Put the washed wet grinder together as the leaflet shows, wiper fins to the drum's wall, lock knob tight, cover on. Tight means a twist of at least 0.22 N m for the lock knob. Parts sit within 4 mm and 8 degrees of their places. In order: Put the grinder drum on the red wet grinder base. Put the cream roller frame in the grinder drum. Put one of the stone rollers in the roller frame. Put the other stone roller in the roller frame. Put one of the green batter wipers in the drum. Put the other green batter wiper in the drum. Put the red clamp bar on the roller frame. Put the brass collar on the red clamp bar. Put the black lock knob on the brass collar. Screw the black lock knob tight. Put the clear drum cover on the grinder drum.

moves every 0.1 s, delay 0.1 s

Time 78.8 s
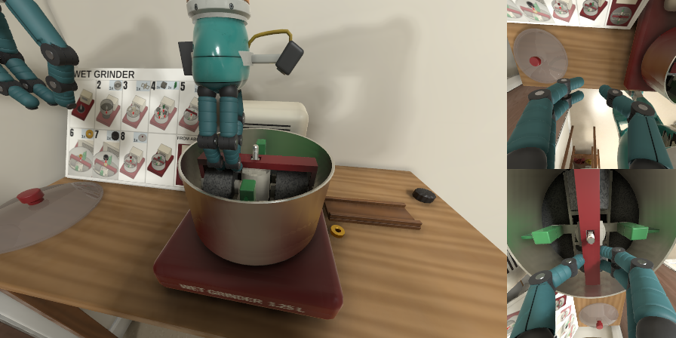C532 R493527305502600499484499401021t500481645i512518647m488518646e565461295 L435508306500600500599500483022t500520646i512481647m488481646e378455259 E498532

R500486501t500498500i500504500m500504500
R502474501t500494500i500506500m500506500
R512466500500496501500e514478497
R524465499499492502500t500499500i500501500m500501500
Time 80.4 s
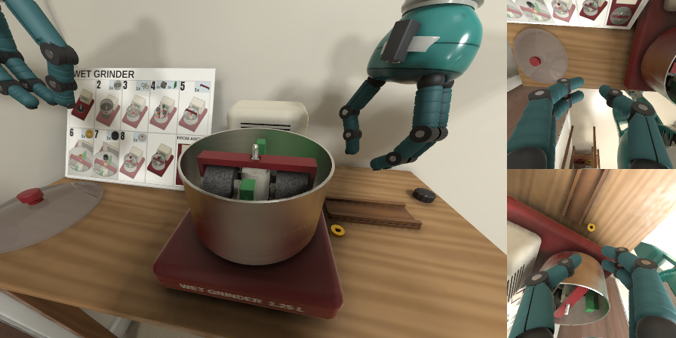C532 R541528303488599493542499409029t500477645i512523647m488522647e613462274 L435508306500600500599500483022t500520646i512481647m488481646e378455259 E498532

R500545500
R500543500501500501500
R499536499
R500527499
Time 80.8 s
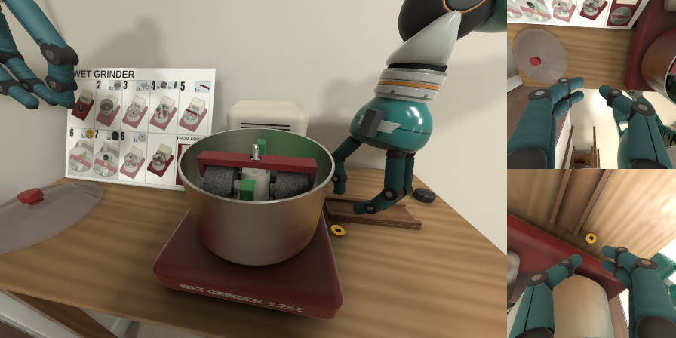C532 R541547303488599493543499410029t500477645i512523647m488522647e612472275 L435508306500600500599500483022t500520646i512481647m488481646e378455259 E498532

R500515499
R500505500
hold
hold
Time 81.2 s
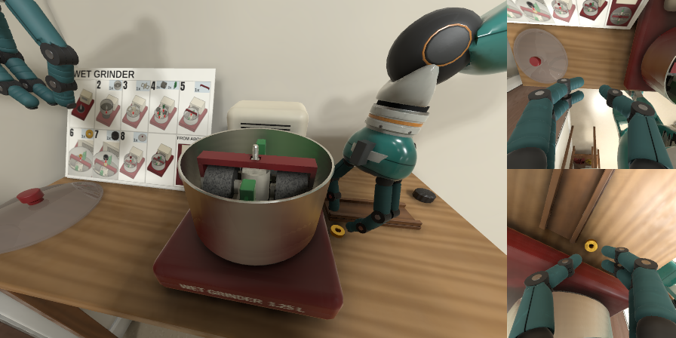C532 R541555303488599494543500410029t500477645i512523647m488522647e612476275 L435508306500600500599500483022t500520646i512481647m488481646e378455259 E498532

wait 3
R500506501
R499513502
R499515501499500499500
R500513500
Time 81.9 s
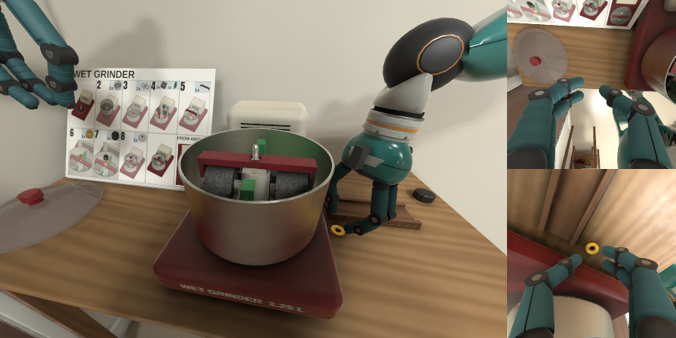C532 R541558303488599494543499410029t500477645i512523647m488522647e610479275 L435508306500600500599500483022t500520646i512481647m488481646e378455259 E498532

R500512500
R500511499
R500507499
hold
